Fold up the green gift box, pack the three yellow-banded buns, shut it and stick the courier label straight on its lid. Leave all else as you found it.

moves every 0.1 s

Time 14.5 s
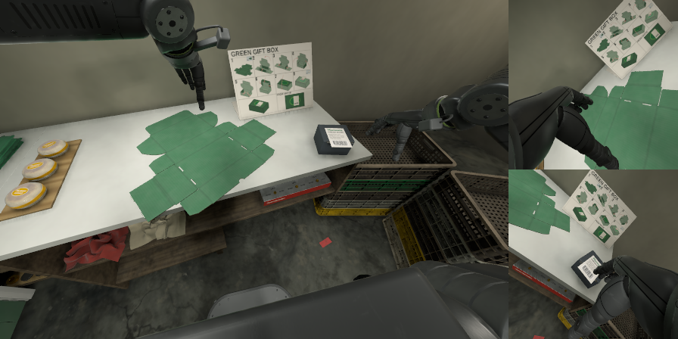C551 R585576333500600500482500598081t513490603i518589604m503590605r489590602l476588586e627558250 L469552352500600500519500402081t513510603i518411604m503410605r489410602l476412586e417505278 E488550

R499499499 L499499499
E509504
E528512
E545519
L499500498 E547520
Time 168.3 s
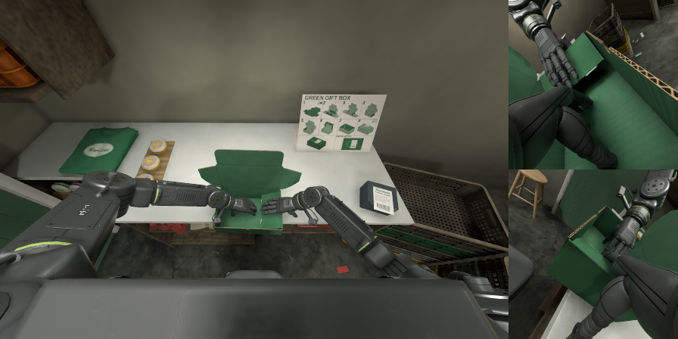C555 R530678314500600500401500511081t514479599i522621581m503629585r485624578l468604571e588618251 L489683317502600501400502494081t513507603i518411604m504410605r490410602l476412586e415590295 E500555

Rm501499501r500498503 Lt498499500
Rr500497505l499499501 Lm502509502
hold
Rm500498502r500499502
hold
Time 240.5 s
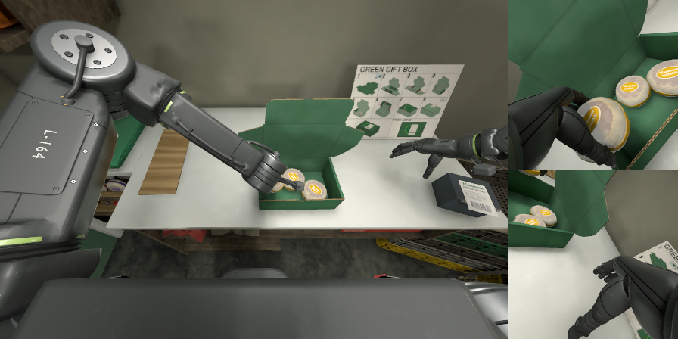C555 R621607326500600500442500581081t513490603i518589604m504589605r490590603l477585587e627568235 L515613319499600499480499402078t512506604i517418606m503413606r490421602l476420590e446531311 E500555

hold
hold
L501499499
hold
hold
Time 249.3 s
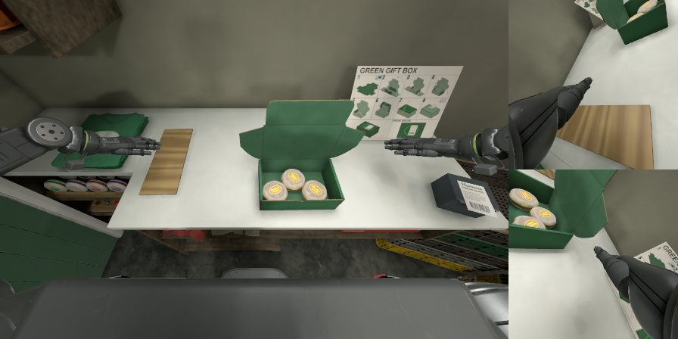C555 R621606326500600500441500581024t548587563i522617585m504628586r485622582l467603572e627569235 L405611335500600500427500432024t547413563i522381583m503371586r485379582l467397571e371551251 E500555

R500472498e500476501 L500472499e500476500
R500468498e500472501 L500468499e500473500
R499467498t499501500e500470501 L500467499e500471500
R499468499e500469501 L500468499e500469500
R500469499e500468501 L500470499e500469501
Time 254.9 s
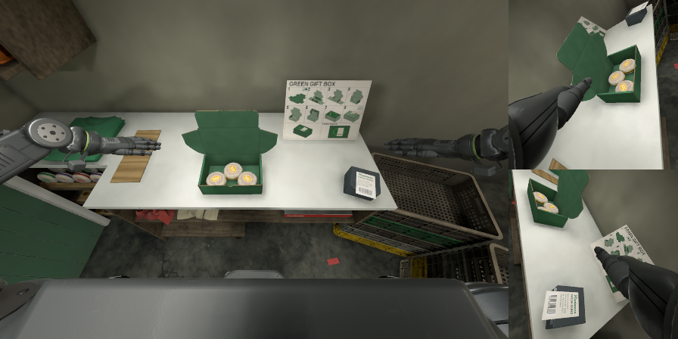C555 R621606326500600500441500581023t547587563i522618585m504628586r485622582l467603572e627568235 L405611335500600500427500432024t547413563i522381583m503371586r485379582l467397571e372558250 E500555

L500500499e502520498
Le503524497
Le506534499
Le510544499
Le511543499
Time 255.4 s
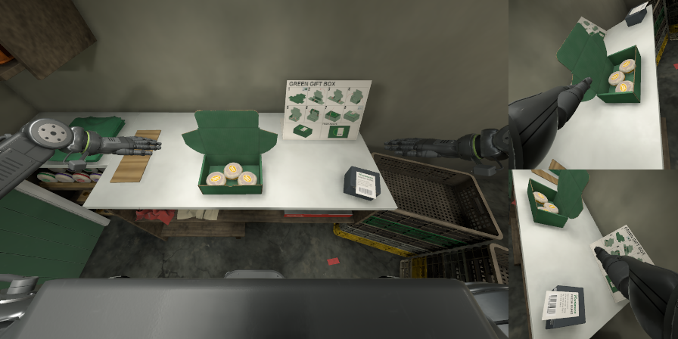C555 R621606326500600500441500581023t547587563i522618585m504628586r485622582l467603572e627568235 L405612336500600500427500432024t547413563i522381583m503371586r485379582l467397571e373568249 E500555

hold
hold
hold
hold
hold
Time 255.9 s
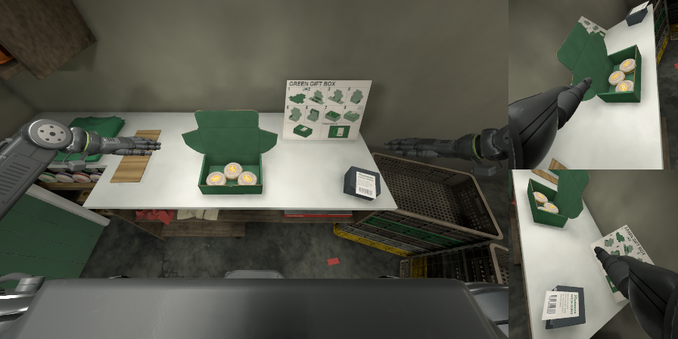C555 R621606326500600500441500581023t547587563i522618585m504628586r485622582l467603572e627568235 L405612335500600500427500432024t547413563i522381583m503371586r485379582l467397571e375575249 E500555

R479507497503500502500 L499517511
R458514496505500504500 L500535524
R441521495507500505500 L501550535
R434523495507501505500 L502556540
R431524496507501505500 L502558542501501501500
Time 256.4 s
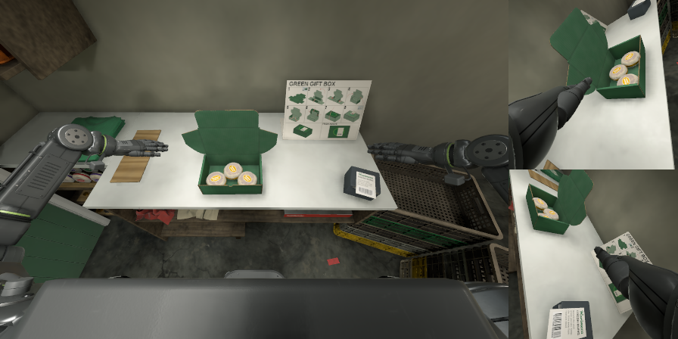C555 R609611326497600505442494581023t547587563i522618585m504628586r485622582l467603572e625576232 L405622343501600499427500432024t547413563i522381583m503371586r485379582l467397571e381585257 E500555

R430524497507500506500 L503555540
R430524497507500506500 L503540529
R431524498507500506500
R431525498507500506500
R430525499507500505500
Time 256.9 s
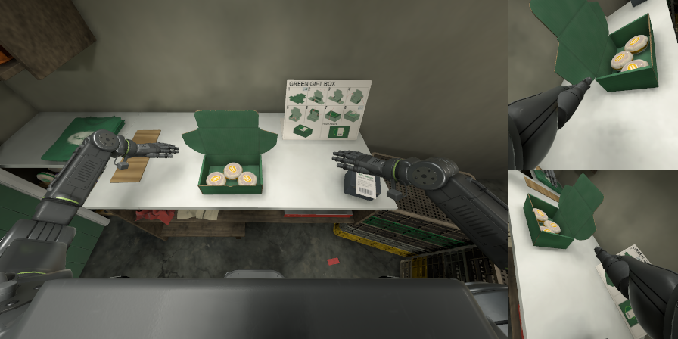C556 R582621325491599513443484581023t547587563i522618585m504628586r485622582l467603572e622584231 L406639355500600499426500432024t547413563i522381583m503371586r485379582l467397571e390593267 E500555

R430525500506500505500
R430525502506500505500
R430525503506500504500
R429525504505500504500
R429525504505500503500e445553510
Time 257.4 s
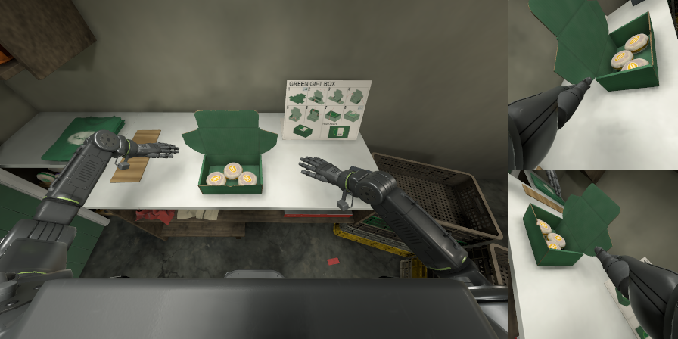C555 R552632327485597522445474579023t547587563i522618585m504628586r485622582l467603572e609603236 L406639355500600500426500432024t547413563i522381583m503371586r485379582l467397571e391593268 E500555

R430525504504500503500e442548509
R431525504504500503500e439543508
R431526505
R431527506503500502500
R431527506
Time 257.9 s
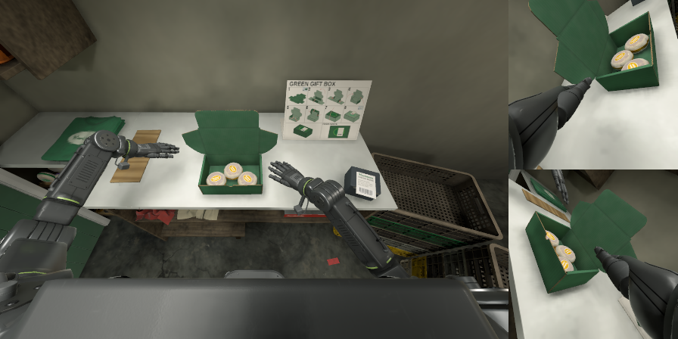C555 R525643330482595526446468578023t547587563i522618585m504628586r485622582l467603572e586620239 L406639355500600500426500432024t547413563i522381583m503371586r485379582l467397571e391593268 E500555

R431527506503500501500
R431526506
R431526506e448510516
R431526507e456505524
R433526511e456501528
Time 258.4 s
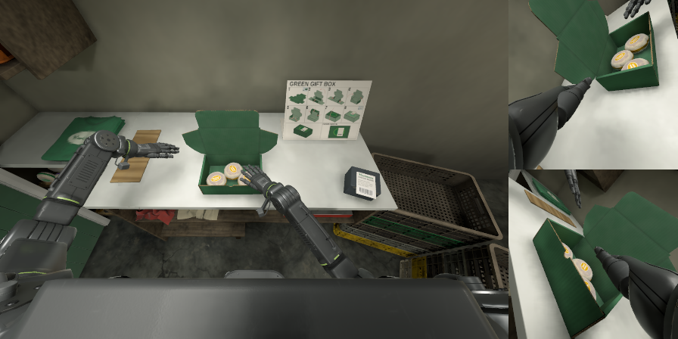C555 R498653334481594528447466578023t547587563i522618585m504628586r485622582l467603572e565626245 L406639355500600500426500432024t547413563i522381583m503371586r485379582l467397571e391593268 E500555

R436527515
R446530516
R458534513
R474532507
R487527503e487497510
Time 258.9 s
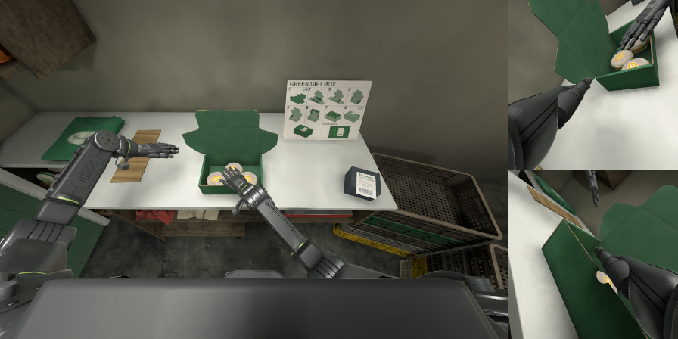C556 R479664339481594528447466578023t547587563i522618585m504628586r485622582l467603572e548626253 L406639355500600500426500432024t547413563i522381583m503371586r485379582l467397571e391593267 E500555

R496518500
hold
hold
hold
hold
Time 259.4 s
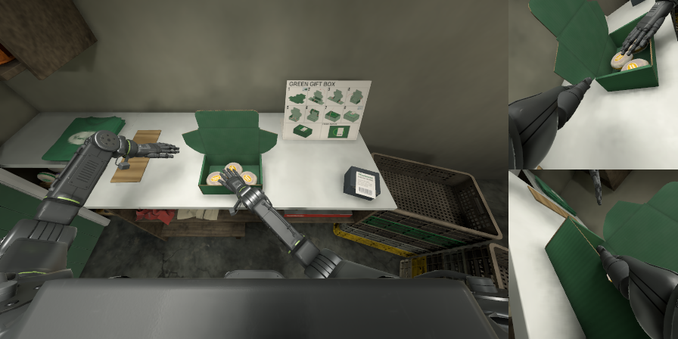C555 R476668341479594528447465577021t546589560i522618585m504628586r485622582l467603572e547625256 L406639356500600500426500432024t547413563i522381583m503371586r485379582l467397571e391593269 E500555

hold
Rt502497504
hold
L501500501
Rt502496505
Rt503496505
Rt503496506
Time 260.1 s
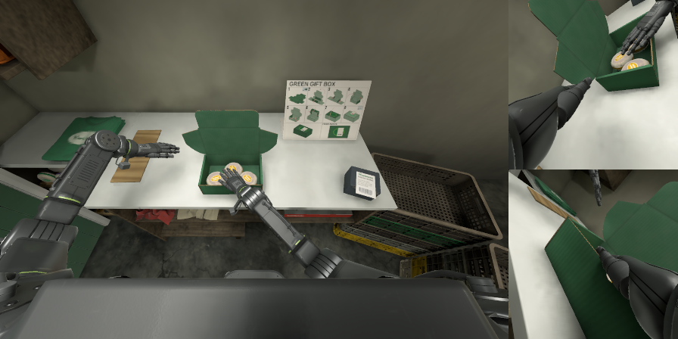C555 R476667341479593528448465577022t545588561i522618585m504628586r485622582l467603572e547625256 L406639356500600500426500432024t547413563i522381583m503371586r485379582l467397571e391593269 E500555

Ri500503497 L501499500
Rt502496505
Rt501496505
Rt503496505i500502497
Rt504496504i500502497 L500499512
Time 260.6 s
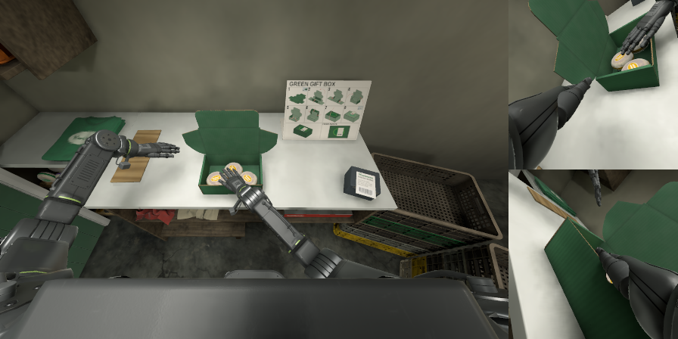C555 R476667341479594528448465577024t545588563i522620582m504628586r485622582l467603572e547625256 L406639356500600500426500432024t547413563i522381583m503371586r485379582l467397571e391593269 E500555

L499500533
Rt503496504i500501498 L508499545500499500500
L524499543500498500500
Rt504495505 L533499519500497501500
Rt505495504 L530503484
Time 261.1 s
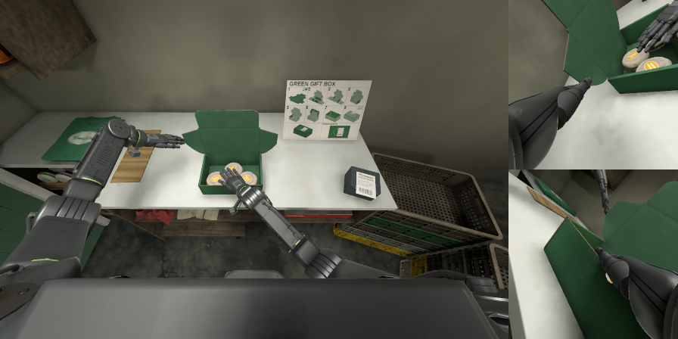C555 R476667341479594528448465578024t547587563i522619584m504628586r485622582l467603572e547625255 L411639368500600500428500431024t547413563i520381584m503371586r485379582l467397571e399592281 E500555

L531505458i503498497
Rt503497503 L537504448
L550501455500498499500
Rt502498502 L561498471500494499500i504497496
Rt501499501 L565496489499489499500i505497495
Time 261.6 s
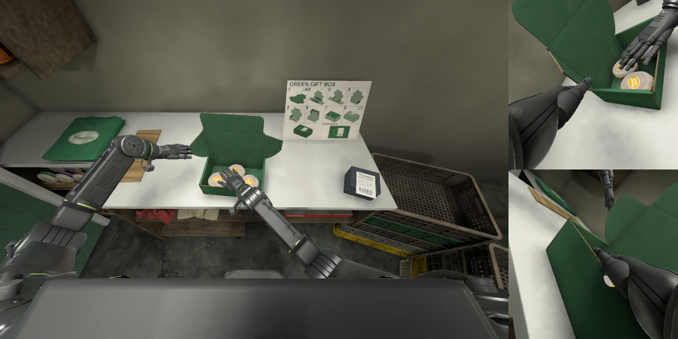C555 R476667341479594528447465578026t549585565i522619584m504628586r485622582l467603572e548625256 L426640354500600501431500428023t547413563i520382585m503371586r485379582l467397571e394598267 E500555

L562493506499483499500i506496494
Rt501499500 L554493522500479500500i506496493
Rt501499500 L546496537500477500500i505496493
Rt499500500 L535498539501481500500i503496493
Rt501499500 L523499528501487500500i501497494
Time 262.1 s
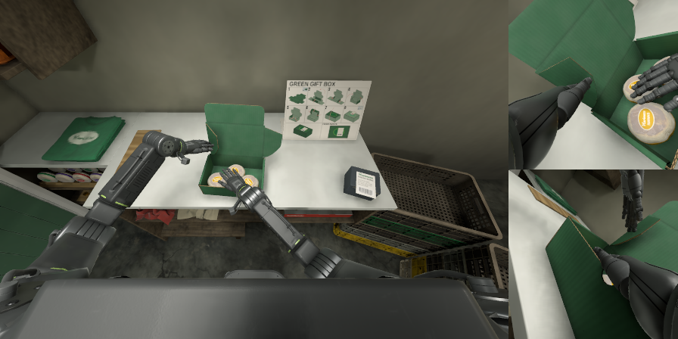C555 R476668341480594527447466578025t548586564i522619584m504628586r485622582l467603572e547625256 L446639361500600499452500412023t547413563i526380582m502374588r485379582l467397571e405603274 E500555

Rt498500501 Li498500499m503497497
Rt498500501 Li497500500m502496496
Lm501496495
Rt501500500 Li499500500m501495495
Lm501494494
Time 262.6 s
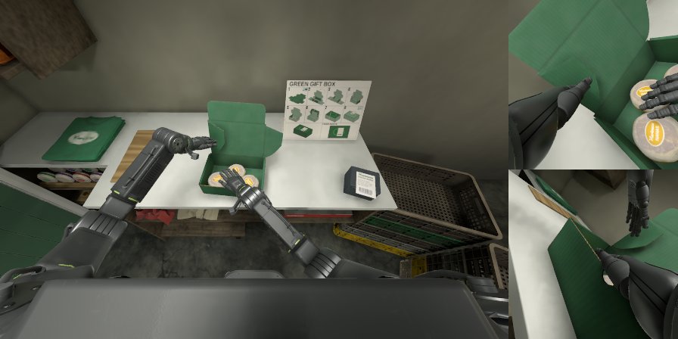C555 R476668341480594527447466578024t544587564i522619584m504628586r485622582l467603572e547625256 L449639364500600500458500409021t547413563i523381584m504376591r485379582l467397571e408604277 E500555

Lm500493493
Rt501500500 Li500500499m500494493
Rt502500499 Lm500493491
Rt502500499 Li500500499m500493491
Li500496495m500493491
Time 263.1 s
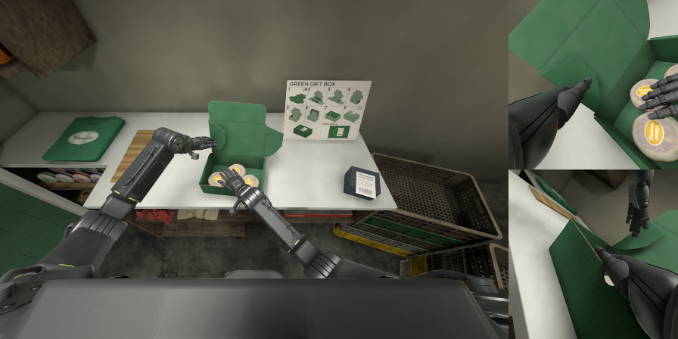C555 R476668341480594528447466578024t547587562i522619583m504628586r485622582l467603572e547625256 L449639364500600500457500410021t547413563i522384587m504373588r485379582l467397571e408604277 E500555

Lm499492490
Rt502499501
hold
Rt502498501
Rt501499501 L497499492500501500500
Rt500500501 L491498475500503500500m499497495
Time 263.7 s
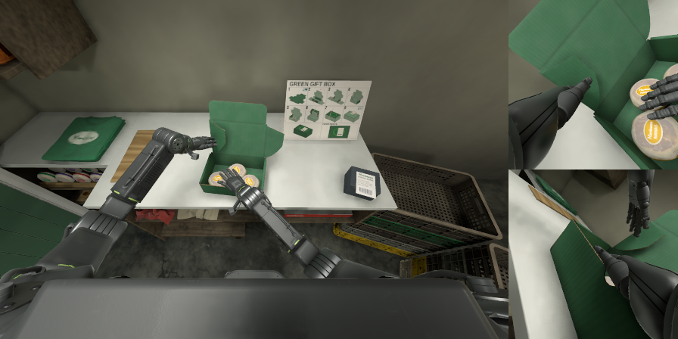C555 R476668341480594528447466578025t549586562i522619583m504628586r485622582l467603572e547625256 L449639364500600500457500410025t547413563i522382585m504369583r485379582l467397571e408604276 E500555

Rt499500501 L480498462500505500500m499498497
Rt501499500 L468498459499506500500m500498497
Rt500499500 L457499466499506500500m500498497
Rt500500501i501502497 L448499479499505500500m501502503
L452499489499504500500m501504505
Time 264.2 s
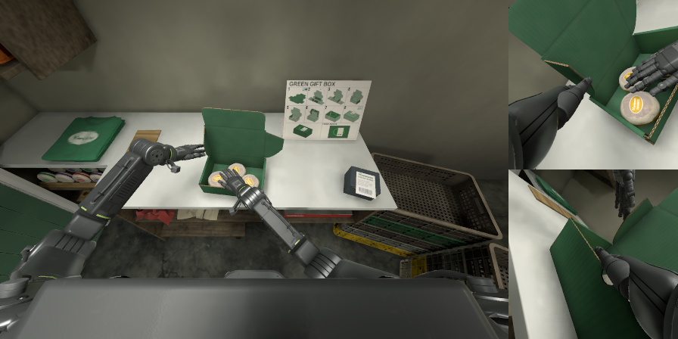C555 R476668341480594528447466578024t547587562i522619583m504628586r485622582l467603572e547625256 L439638352501600501452501412026t547413563i522382584m503366579r485379582l467397571e395601264 E500555

Rt499500501 L467499496m501504506
Rt500500501i500502497 Lm500503504
hold
Rt502499500 L498500499500500501500
Rt499500500
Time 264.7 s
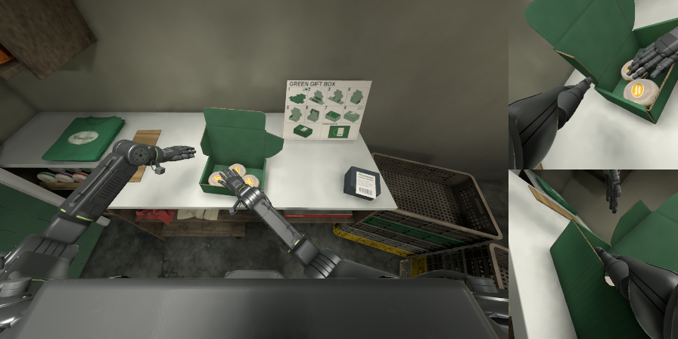C555 R476668341480594528447466578024t547587563i522619583m504628586r485622582l467603572e547625256 L428638350501600500449500414024t547413563i522382584m504371586r485379582l467397571e391598261 E500555

Rt501500500 L500500500
R503503497501503499500t499500500 L500503493502504499500
R503493493501510499500e488503481 L497508481506510496500
R510480486501513499500t502499500e497505476 L497515471510514493500
R520468479501511499500t501499500e515506476 L501521468513515490500
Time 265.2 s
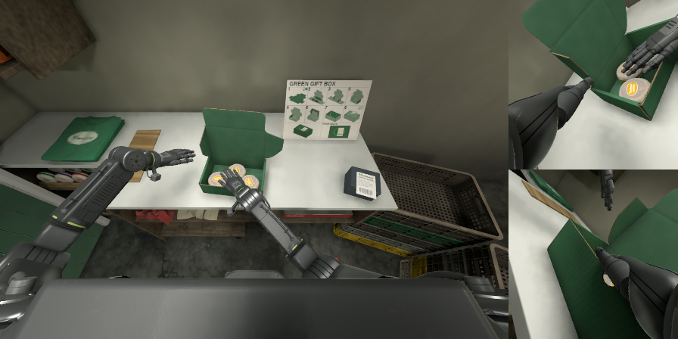C556 R477666339482594529453466581024t546587562i522619583m504628586r485622582l467603572e545626251 L427640345504600505443506418024t547413563i522382584m504371586r485379582l467397571e388597255 E500555

R535462477t501500500e540504485 L515523471514513489500
R549464479e557500494 L536524477514509489500
R558470484498500499500e564495500 L554523483512505490500
R563475488496498498500 L565522486510503492500
R565479490494496497500 L569521488508502494500
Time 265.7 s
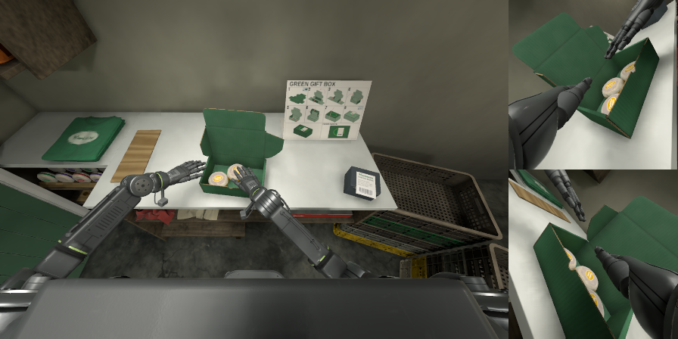C555 R494653332485594529457467584024t547587562i522619583m504628586r485622582l467603572e565626247 L441650338519596520435528429024t547413563i522382584m504371586r485379582l467397571e392603245 E500555

R566481490493495496500 L570520489
R567482491492495495500 L570521494504501497500e546537500
R568483491491494494500 L570522502
R568484493490494494500 L564526508
R568483495489493493500 L553531510
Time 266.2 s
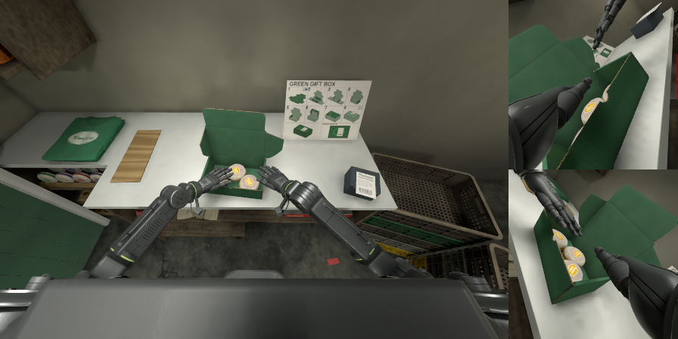C555 R517647328488597520450477583024t547587562i522619583m504628586r485622582l467603572e590617249 L465658336523594525436534431024t547413563i522382584m504371586r485379582l467397571e409617245 E500555

R565483504489493493500 L537532508500500500500
R560484518490493492500 L520529504
R553486533490493493500 L508522501
R547487546491493493500
R536490543492494495500
